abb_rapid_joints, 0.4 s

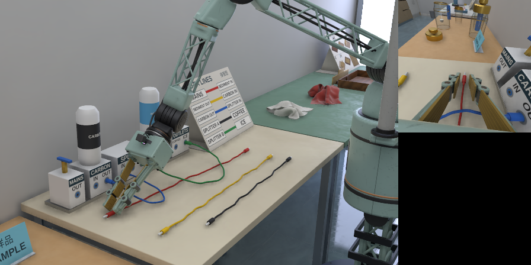R joints -47 61 98 -55 -36 23, 600 839 34, 6 76 -64, 100 -9 -1, 29. Torso joints 165. Camera -370 1886 748, 51 -80 -32, -84 -55 2
MoveAbsJ [-46.7,60.6,98.4,-55.3,-35.5,23.0], vmax, fine, tool0;
g_MoveTo 29.3;
Set_torso [165.2];

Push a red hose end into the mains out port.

MoveAbsJ [-46.8,60.9,98.4,-54.3,-35.7,22.1], vmax, fine, tool0;
